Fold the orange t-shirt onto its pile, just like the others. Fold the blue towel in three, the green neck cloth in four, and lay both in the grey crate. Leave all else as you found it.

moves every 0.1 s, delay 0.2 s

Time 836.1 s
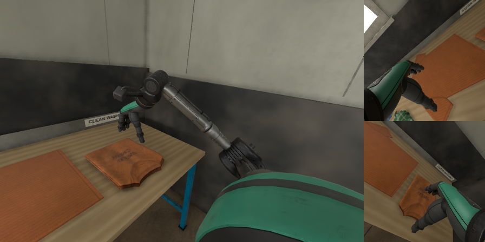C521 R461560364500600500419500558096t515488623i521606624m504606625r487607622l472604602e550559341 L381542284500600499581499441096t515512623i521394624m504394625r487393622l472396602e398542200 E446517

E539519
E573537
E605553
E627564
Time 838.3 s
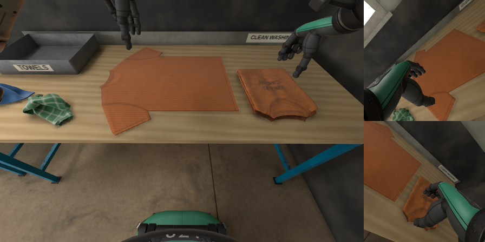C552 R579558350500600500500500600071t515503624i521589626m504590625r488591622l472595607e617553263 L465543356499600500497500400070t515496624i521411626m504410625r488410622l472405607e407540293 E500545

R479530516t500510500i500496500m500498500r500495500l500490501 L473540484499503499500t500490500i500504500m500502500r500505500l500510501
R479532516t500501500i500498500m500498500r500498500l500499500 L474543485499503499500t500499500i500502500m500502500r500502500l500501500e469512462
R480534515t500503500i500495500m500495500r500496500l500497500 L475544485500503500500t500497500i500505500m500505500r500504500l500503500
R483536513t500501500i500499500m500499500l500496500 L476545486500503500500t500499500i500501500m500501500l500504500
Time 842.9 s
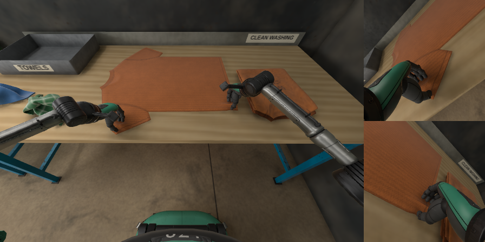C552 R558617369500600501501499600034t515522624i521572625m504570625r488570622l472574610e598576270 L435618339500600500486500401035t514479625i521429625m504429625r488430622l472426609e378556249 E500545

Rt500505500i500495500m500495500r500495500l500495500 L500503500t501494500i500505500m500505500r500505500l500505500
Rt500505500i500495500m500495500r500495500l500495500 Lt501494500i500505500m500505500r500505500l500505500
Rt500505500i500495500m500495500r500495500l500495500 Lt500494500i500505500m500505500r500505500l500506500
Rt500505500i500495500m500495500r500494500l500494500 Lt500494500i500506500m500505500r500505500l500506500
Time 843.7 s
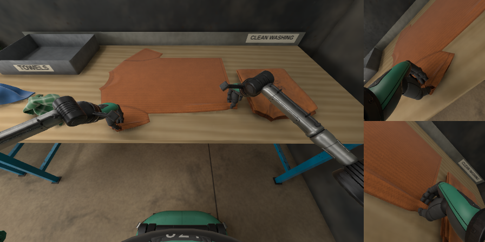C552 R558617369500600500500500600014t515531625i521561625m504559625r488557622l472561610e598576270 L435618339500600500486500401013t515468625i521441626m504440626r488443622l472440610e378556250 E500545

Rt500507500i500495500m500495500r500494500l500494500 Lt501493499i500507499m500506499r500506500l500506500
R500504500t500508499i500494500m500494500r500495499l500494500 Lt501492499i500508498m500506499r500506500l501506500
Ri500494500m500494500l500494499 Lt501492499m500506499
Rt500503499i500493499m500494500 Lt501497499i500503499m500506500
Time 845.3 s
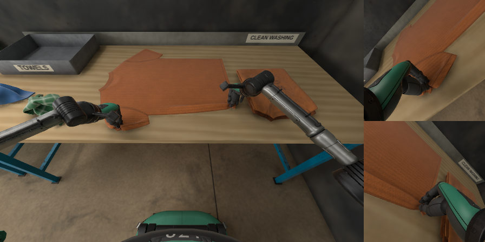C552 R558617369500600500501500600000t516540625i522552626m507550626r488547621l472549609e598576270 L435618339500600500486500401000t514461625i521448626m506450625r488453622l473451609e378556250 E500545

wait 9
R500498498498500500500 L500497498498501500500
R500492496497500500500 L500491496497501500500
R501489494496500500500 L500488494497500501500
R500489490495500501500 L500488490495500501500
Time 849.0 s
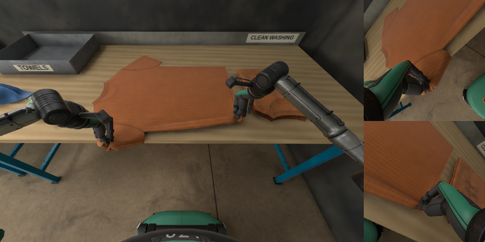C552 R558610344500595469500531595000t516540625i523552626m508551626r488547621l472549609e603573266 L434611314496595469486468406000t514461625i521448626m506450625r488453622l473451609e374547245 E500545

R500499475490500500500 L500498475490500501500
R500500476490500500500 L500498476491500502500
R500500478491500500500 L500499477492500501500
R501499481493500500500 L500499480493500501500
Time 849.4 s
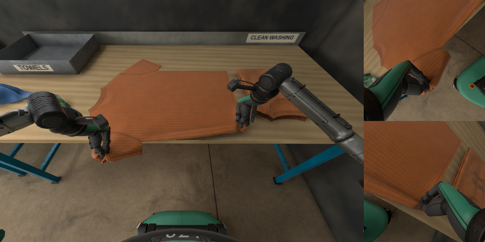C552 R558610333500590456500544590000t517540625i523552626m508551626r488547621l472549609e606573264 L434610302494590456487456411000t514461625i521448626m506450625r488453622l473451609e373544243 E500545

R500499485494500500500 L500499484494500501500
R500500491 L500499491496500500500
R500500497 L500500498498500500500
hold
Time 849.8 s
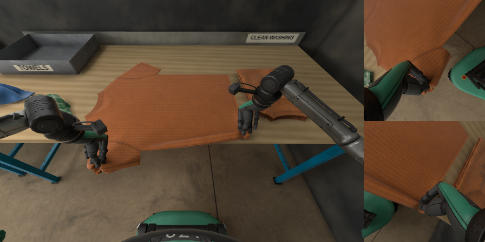C552 R558610325500585447500553585000t517540625i523552626m508551626r488547621l472549609e607572262 L434610294493585448487447416000t514461625i521448626m506450625r488453622l473451609e372541242 E500545

hold
R500499500499500500500 L500498500
R500498500 L500493502
R500497501 L501487505
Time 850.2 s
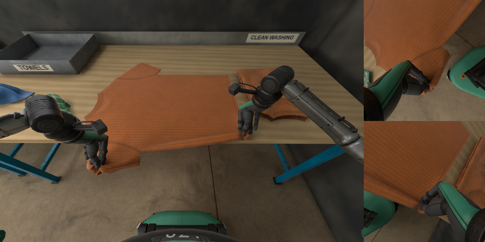C552 R558610324500585447500553585000t517540625i523552626m508551626r488547621l472549609e607572262 L434610294493584447488447416000t514461625i521448626m506450625r488453622l473451609e373542242 E500545

R500496502499500500500 L501482507
R500495503 L500481508
R500495504499500500500 L500479511
R501495504499500500500 L500479514
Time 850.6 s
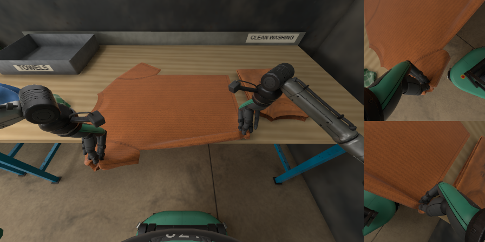C552 R558608325499584446500554584000t517540625i523552626m508551626r488547621l472549609e606572263 L435603297493585447488447416000t514461625i521448626m506450625r488453622l473451609e373542243 E500545

R501495505498500500500 L501479516
R500494506 L501479518501500501500
R500494506498500499500 L501479521
R500495507498500499500 L500480524500499500500
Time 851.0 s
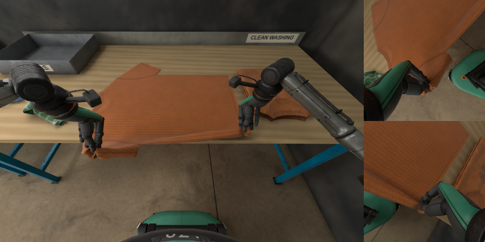C552 R558606327499583444500556583000t517540625i523552626m508551626r488547621l472549609e605572265 L435595303493585447488447416000t514461625i521448626m506450625r488453622l473451609e374545247 E500545

R500495509498500500500m497488493e497493510 L500481528
R500495510498500500500e498491511 L500481531
R501495511498500500500e497491511 L501482534500499500500
R501497511498500500500e496492511 L501484536
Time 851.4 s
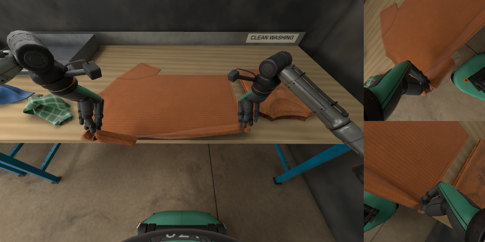C552 R558604331500581441501559581000t517540625i523553626m508551626r488547621l472549609e603569271 L435585316493585448488447416000t514461625i521448626m506450625r488453622l473451609e380551260 E500545

R501497511498500500500e496492511 L500488535500499500500
R500498510498500500500e496493511 L500493534e514495525
R500499509498500500500e496493510 L501498533500499501500e513490522
R500500508498500500500e496494508 L500501531499498501500e515493521
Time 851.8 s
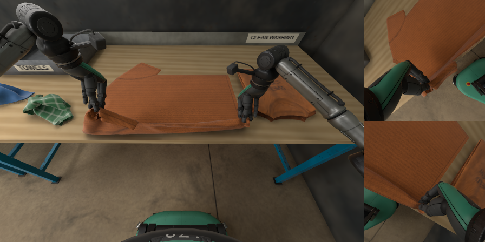C552 R558603335500579439501561579000t517540625i523553626m508551626r488547621l472549609e602567274 L435580330494585447490447416000t514461625i521448626m506450625r488453622l473451609e386553269 E500545

R500501507498500500500e495496507 L500504529498498500500
R501502507498500500500 L500507528
R501502507498500500500 L501510527499499500500
R500502505498500500500 L500511525499499501500
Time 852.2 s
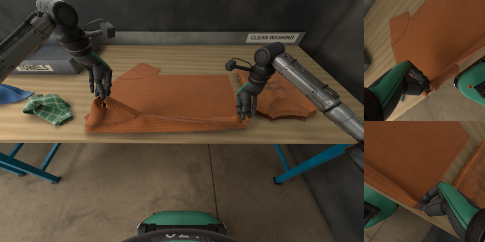C552 R558603339500577436501564577000t517540625i523553626m508551626r488547621l472549609e600564278 L435581343495583444492444418000t514461625i521448626m506450625r488453622l473451609e393550279 E500545

R500503505 L500512523499499501500
R500503505499500500500 L500513520499499500500
R500503504 L500512518
R500502503499500500500 L500511515500500500500
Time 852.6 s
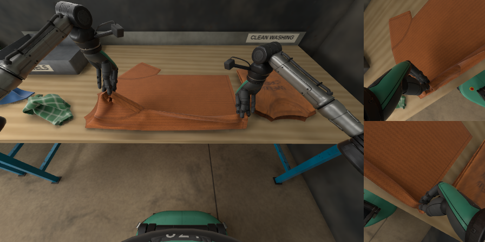C552 R558604341500575434500566575000t517540625i523553626m508551626r488547621l472549609e597564280 L436586354495581442493442419000t514461625i521448626m506450625r488453622l473451609e401550286 E500545

L500507508
hold
L500499500
hold
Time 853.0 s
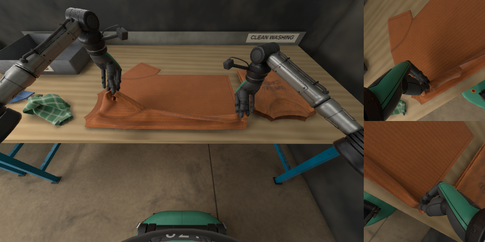C552 R558605342500574433500567574000t517540625i523553626m508551626r488547621l472549609e596564281 L436590359495581442493441419000t514461625i521448626m506450625r488453622l473451609e406550290 E500545

hold
hold
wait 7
R500501501499500500500 L500504505
R500503502 L500509511501500500500
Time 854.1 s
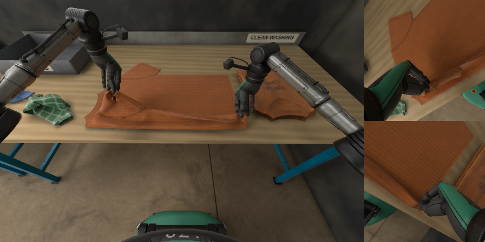C552 R558605342500574433500567574000t517540625i523553626m508551626r488547621l472549609e596564281 L436590359495581442493442419000t514461625i521448626m506450625r488453622l473451609e406550290 E500545

R500505503498500500500 L501512515503500500500
R500506503 L500514516503499500500
R500507503499500500500 L500517517503499500500
R500507504499500500500 L500520517504500500500
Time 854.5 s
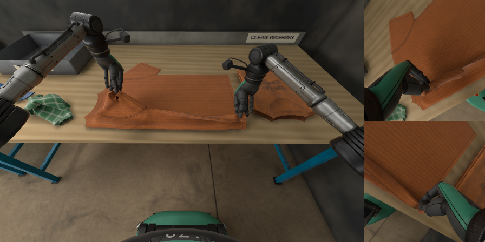C552 R558607343499573431500569573000t517540625i523553626m508551626r488547621l472549609e594564282 L436594364496583444494444418000t514461625i521448626m506450625r488453622l473451609e409550292 E500545

R501508504498500500500 L500521515504500500500
R501508504498500499500 L500522514504500500500
R500508503498500499500 L500522513504500500500
R499507503 L500521511504500500500
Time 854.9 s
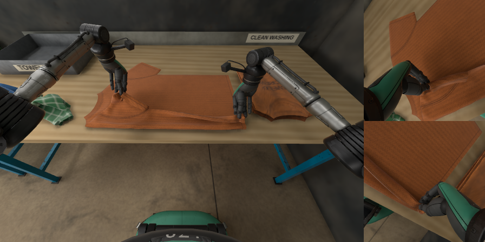C552 R559610345499571430500570571000t517540625i523553626m508551626r488547621l472549609e592564284 L436603371496585447494447415000t514461625i521448626m506450625r488453622l473451609e415551294 E500545

R500507502499500500500 L500518508504500500500
R500506502 L499515506504500500500
R500503501 L500509503
hold
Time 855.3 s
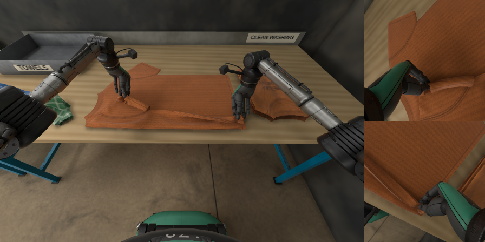C552 R558613346500569428501572569000t517540625i523553626m508551626r488547621l472549609e589565285 L436611376496588452494452413000t514461625i521448626m506450625r488453622l473451609e419554295 E500545

hold
hold
hold
R500500500499500500500
Rt503535482i497480491m497490494r500503501l499503501 Lt505464481i498520490m499507495r500498500l499498501
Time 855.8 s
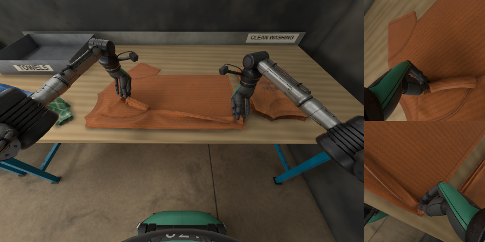C552 R558614346500570428501572570000t517540625i523553626m508551626r488547621l472549609e589565286 L436613376496588453494453412000t514461625i521448626m506450625r488453622l473451609e419555295 E500545

R500499502t500513493i498498498m497503498r500509501l497512502 L499500501t503486493i499503498m498494499r499489501l497490502
R500499503501500500500t499486499i499517499m498517500r499525501l499523501 Lt501513499i500483500m499483500r499477502l498479502
R500499504t500475500i501522499m500521501r500527500l501524500 L500499502501500500500t501524500i500479500m500480501r500478500l501475500
R500498504501499501500t500471501i500521499m500517500 L500498502t501527501i500480499r501486499
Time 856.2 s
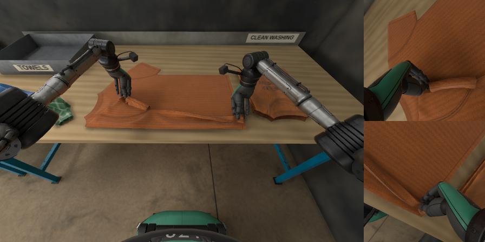C552 R558614347500569428501572569000t515541624i521556627m504554625r487554622l470557610e588564286 L435613377496588453494453412000t514459624i521445626m504445624r487445623l470444610e420554295 E500545

R500498505t500485500i500511499m500516499l501509499 L500498503501500500500t500514500i500488499m500488500r501491498
R500500505502500500500t500496500i500507500m500514500r500504499l501504499 L500499503502500500500t500504500m500493500r500494499l501496499
R500500506504500500500t500501500i500505500m500513500r500503499 L500500504503500500500i500499500m500496500
R500500506504500500500m500511501r500501500 L500500504504500500500
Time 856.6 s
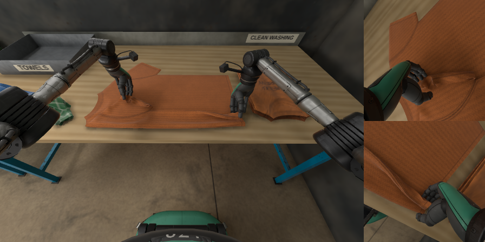C552 R559613349500570429500571570044t515515624i521576625m504572624r487577622l472578610e588564287 L436613378496589455493454411045t515484624i521423625m504425625r488425622l472422610e420554296 E500545

R500500507504500500500 L501498506505500499500
R500500508505500500500m500508501r500499500 L501498507505500499500
R500499509505500500500m500506501r500499500 L501499507505500500500
R500498509505500500500i500499500m500504501 L500498507505500500500
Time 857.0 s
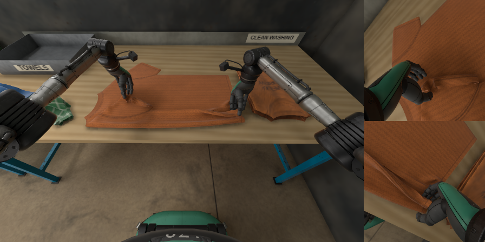C552 R558612352500575434500566575048t515516624i521579625m504580624r487579622l472579609e588563287 L436612380497592460493460408046t515484625i521423625m504423625r487423621l472420609e418555295 E500545

R500497509505500500500i500498500m500502501 L500498507505500500500
R501496509506500500500m500500501 L501497507506499500500
R500495510508500500500m500497500 L501496506507499499500
R500492510510500500500m500495499 L500493506508500499500
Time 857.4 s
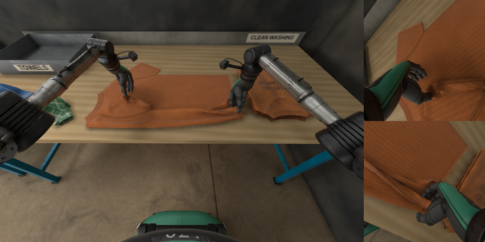C552 R558611356500580440500560580050t515516624i521578625m504584626r487578621l472579609e588563287 L436612384497595467493467406046t515484625i521423625m504423625r487422621l472420609e417555294 E500545

R500490510511500500500m500495499 L500490506508500499500e487499494
R500487511512500501500m500497500 L500488506509500500500e487498494
R500486512512500501500 L500486506509500500500
R500483513512500500500 L501483507509500499500
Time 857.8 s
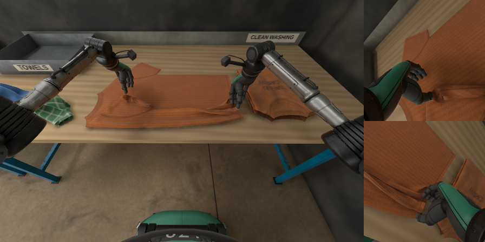C552 R558608361500588452500548588047t515516624i521578625m504578625r487578621l472579609e591563286 L436608387498598479493479402046t515484625i521423625m504423625r487422621l472420609e413556292 E500545

R500483513511500500500 L500482507508500499500
R500481514511500500500 L500480507508500499500
R500480514511500500500 L500479507509500499500
R500484511509500500500 L500483505507500500500
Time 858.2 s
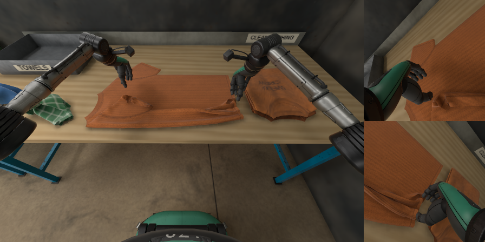C552 R559601368500595469500531595046t515516624i521578625m504578625r487578621l472579609e594562284 L436601390499600492493492401046t515484625i521423625m504423625r487422621l472420609e409556290 E500545

R500492505505500500500 L500492502503500500500
hold
L500500500
R500500500
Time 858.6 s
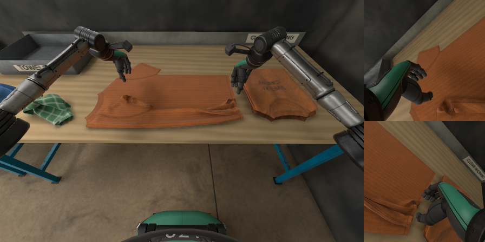C552 R559596372500598479500521598046t515516624i521578625m504578625r487578621l472579609e595561284 L437596393500600500493500400046t515484625i521423625m504423625r487422621l472420609e407555289 E500545

R500500496502500500500 L500500494501501500500
R501500487505500500500e517502486 L502500483504504499500
R503501479509500500500 L503500472506507499500
R503502475511500501500 L503501466508508498500
R503504475513500501500 L503502465509509498500
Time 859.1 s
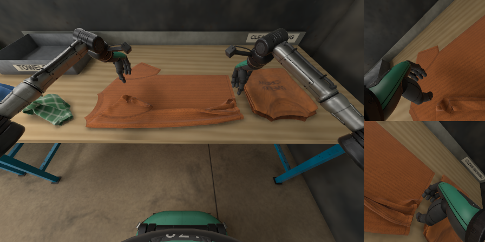C552 R559596370500598483500517598046t515516624i521578625m504578625r487578621l472579609e598562280 L437596389500600502490502401046t515484625i521423625m504423625r487422621l472420609e403557285 E500545

R503507476514500500500 L503505466509511498500
R502510479514500500500 L503507471509511497500e475496467
R502512484515500500500 L502509476509511497500
R501514490514500501500 L500513481509510497500
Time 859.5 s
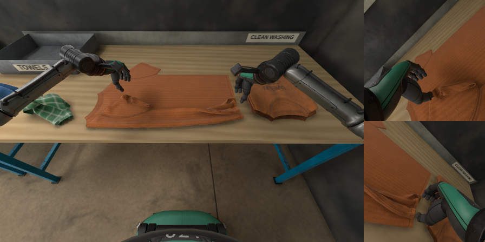C552 R560598360500600502501498600046t515516624i521578625m504578625r487578621l472579609e610564267 L438597376504599515477516404046t515484625i521423625m504423625r487422621l472420609e390559271 E500545

R500518494513500501500 L499518486509509497500
R499521497512500500500 L499522491508507497500
R499523498510500500500 L499524495507505497500
R499518499507500500500 L499518497505504497500
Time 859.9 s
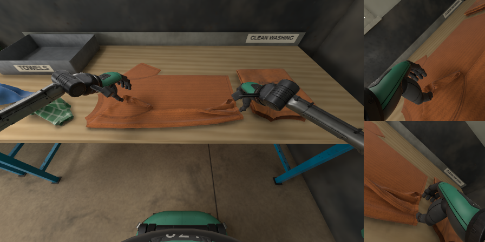C552 R561604356500597523501477597046t515516624i521578625m504577625r487578621l472579609e615565255 L439603368511595528464530412046t515484625i521423625m504423625r487422621l472420609e383558260 E500545

R500509499 L500508498
R500502500501500500500
R501500500 L500500500
hold
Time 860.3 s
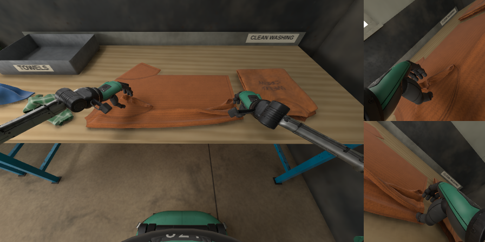C552 R560611356500594534501466594046t515516624i521578625m504577625r487578621l472579609e615568251 L439610366516592534460538417046t515484625i521423625m504423625r487422621l472420609e382560257 E500545

R500502500
R500506500
R500508500
R500505500
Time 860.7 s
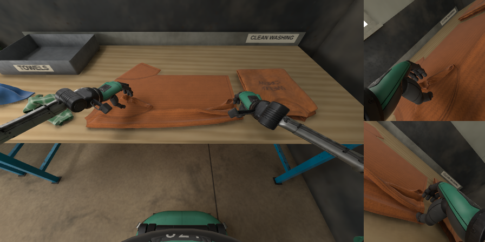C552 R560612356500594534501466594046t515516624i521578625m504578625r487578621l472579609e615569251 L439610366516593534460538416046t515484625i521423625m504423625r487422621l472420609e382560257 E500545

R500502500
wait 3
R500501499
R500501497t500498501
R501501494
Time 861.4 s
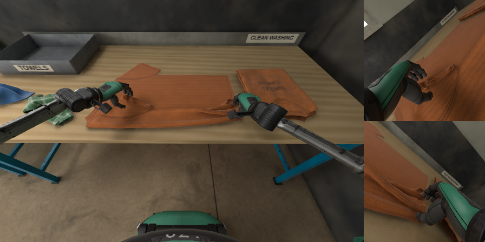C552 R560614356500594534501466594045t515517624i521578625m504577625r487578621l472579609e614569251 L439610366516593534460538416046t515484625i521423625m504423625r487422621l472420609e382560257 E500545

R501501491
R500501488t499496500
R500501486t499495500
R500502486
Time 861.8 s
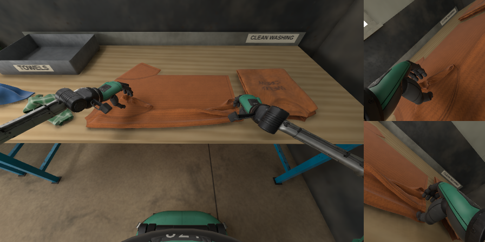C552 R561614353500594534501466594044t515519625i521578625m504578625r487578621l472579609e615569249 L439610366517593534460538416046t515484625i521423625m504423625r487422621l472420609e382560257 E500545

R500502486t500495500
R500501486
R501502487t500495500
R500502489t500495500
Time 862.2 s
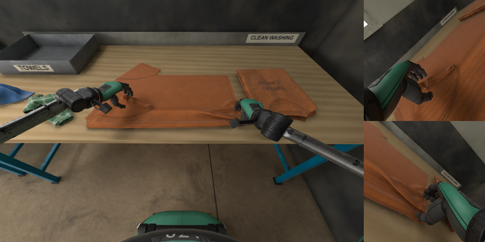C552 R560614347500594534501466594045t515518624i521578625m504577625r487578621l472579609e618567246 L439610366517593534460538416046t515484625i521423625m504423625r487422621l472420609e382560257 E500545

R500501491
R500501493t500494501
hold
hold
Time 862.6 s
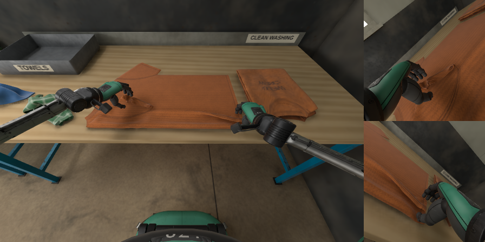C552 R560614343500594534501466594046t515517624i521578625m504577625r487578621l472579609e619564243 L439610366517593534460538416046t515484625i521423625m504423625r487422621l472420609e382560257 E500545

hold
R501499499 L501503501
R501496499 L502505503
R500494500t499495500 L502505504
R500494500 L502504505
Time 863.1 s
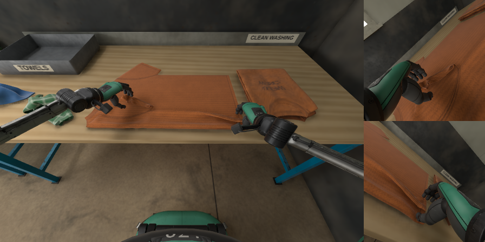C552 R561613343500594534501466594047t515515625i521578625m504577625r487578621l472579609e620564243 L439611366516593534460538416046t515484625i521423625m504423625r487422621l472420609e382560257 E500545

R500495500t499499500 L502503506
R500497501t500503500 L502502506
R500499503t500504500 L503501507
R500500506 L503501507
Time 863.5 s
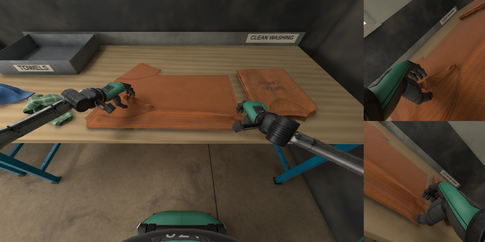C552 R560611343500594534501466594050t514512625i521578625m504577625r487578621l472579609e620563243 L440613369517593534460538416046t515484625i521423625m504423625r487422621l472420609e384562259 E500545

R500500510 L504500509
R500499512 L504500510
R500500514 L504500511
R499500515 L505500511
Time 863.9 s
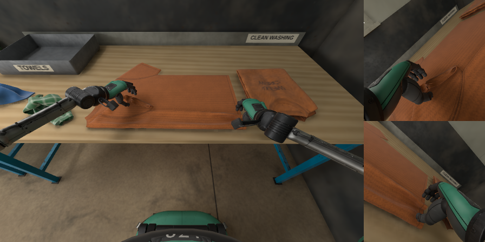C552 R560611346500594534501466594047t515515625i521578625m504577625r487578621l472579609e619564244 L442613373517593534460538416046t515484625i521423625m504423625r487422621l472420609e386563262 E500545

R500500514 L505499512
R500500513 L505499512
R500500512 L505499512
R500500512 L505500512
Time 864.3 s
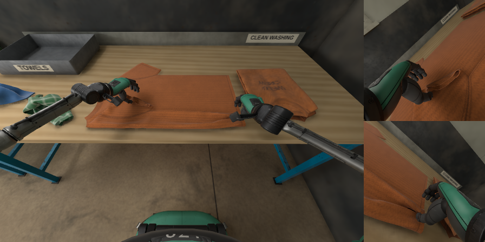C552 R560611353500594534501466594047t515516625i521578625m504577625r487578621l472579609e616568249 L444613378517593534460538416046t515484625i521423625m504423625r487422621l472420609e390565267 E500545

R500500512 L505500513
R500500511 L505499514
R500500511 L505499513
R500500511 L506498513
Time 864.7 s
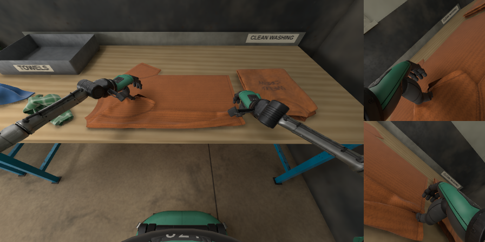C552 R560612358500594534501466594047t515516625i521578625m504578625r487578621l472579609e614570252 L446613384516593534460538416046t515484625i521423625m504423625r487422621l472420609e394566272 E500545

R500499511 L505498514
R500499511 L505498514
R500498511 L505497513
R500496510 L505496512
